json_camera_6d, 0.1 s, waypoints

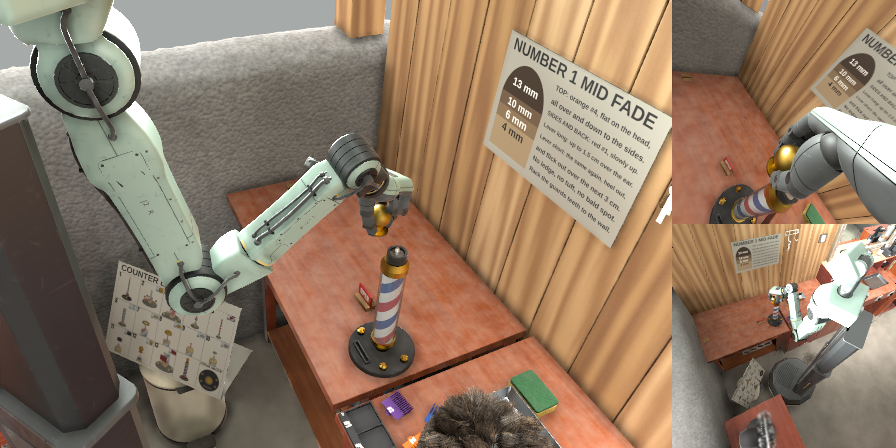R 87 -4 1115, -1 74 67, 61 -53 59, 20, tips 19 34 149, 31 73 151, 8 73 149, -13 52 68. Base. Camera 1836, 5 -77 -64
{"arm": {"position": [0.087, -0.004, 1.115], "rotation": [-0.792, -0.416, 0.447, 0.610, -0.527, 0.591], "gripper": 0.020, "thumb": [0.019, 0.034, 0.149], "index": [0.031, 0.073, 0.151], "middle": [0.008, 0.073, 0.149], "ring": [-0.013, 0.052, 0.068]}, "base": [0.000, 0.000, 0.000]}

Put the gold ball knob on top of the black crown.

{"arm": {"position": [0.122, 0.009, 1.087], "rotation": [-0.786, -0.423, 0.451, 0.618, -0.515, 0.595], "gripper": 0.006, "thumb": [0.022, 0.046, 0.147], "index": [0.030, 0.066, 0.149], "middle": [0.007, 0.069, 0.148], "ring": [-0.013, 0.052, 0.068]}, "base": [0.000, 0.000, 0.001]}
